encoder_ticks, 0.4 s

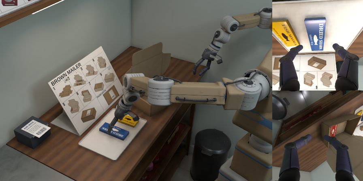R joints 94 26 -98 91 -56 1 77, 476 -86 140, 21 42 -88, 14 88 45, 34, tips 0 -25 146, 0 25 147. L joints 94 49 -115 73 -52 -7 43, 525 471 66, 35 12 -93, -30 95 0, 87, tips 0 52 146, 0 -51 147. Torso joints 558. Base. Camera -350 1149 1058, 59 -55 -58, -68 -73 0
3116,2339,935,3084,1415,2065,2928,34,0,-25,146,0,25,147,3115,2609,734,2880,1452,1972,2534,87,0,52,146,0,-51,147,558,0,0,2048

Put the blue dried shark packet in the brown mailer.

3116,2339,935,3083,1415,2065,2928,34,0,-26,146,0,25,147,3064,2595,734,2850,1498,1965,2525,60,0,38,146,0,-37,147,558,0,0,2048
